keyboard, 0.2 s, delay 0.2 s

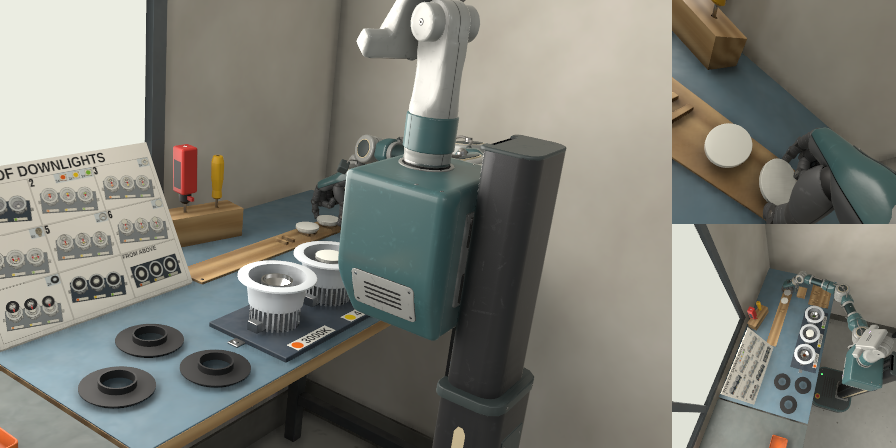R 40 641 1875, 0 100 0, -82 0 57, 36, tips 15 11 125, 15 81 126, 6 43 74, -10 40 66, -22 39 60. Base. Camera 664, 3 33 94, 100 -9 0

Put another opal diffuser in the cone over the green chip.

> x17 thumb 0 6 -1 index 0 -6 -1 middle 0 0 -2 ring 0 0 -2 little 0 1 -1
